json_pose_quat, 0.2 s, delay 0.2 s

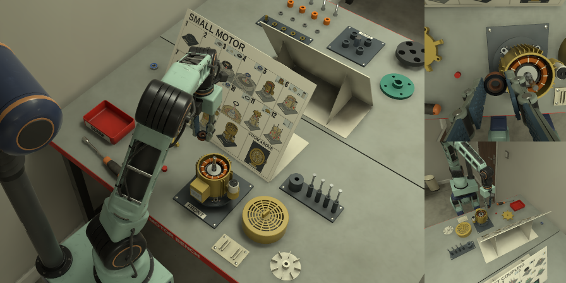R 460 144 234, 0 0 -100, 28 -96 0, 30. Base. Camera -259 -557 1458, 46 42 -78, 69 -73 1
{"arm": {"position": [0.460, 0.144, 0.234], "rotation": [0.001, 0.990, 0.140, 0.001], "gripper": 0.030}, "base": [0.000, 0.000, 0.000]}

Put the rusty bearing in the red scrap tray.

{"arm": {"gripper": 0.000}, "base": [0.019, 0.060, 0.000]}
